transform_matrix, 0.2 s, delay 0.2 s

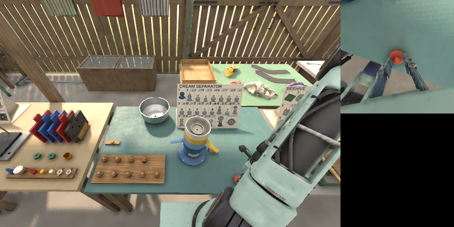R 246 -224 31, 0 0 -100, 62 -78 0, 36. Base. Camera 0 135 766, 69 0 -73, 0 -100 0
matrix: 0.785 0.619 0.001 0.246 0.619 -0.785 -0.003 -0.224 -0.001 0.003 -1.000 0.031; gripper: 0.036
base: 0.000 0.000 0.000

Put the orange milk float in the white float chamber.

matrix: 0.785 0.619 0.003 0.246 0.619 -0.785 -0.004 -0.224 0.000 0.004 -1.000 0.025
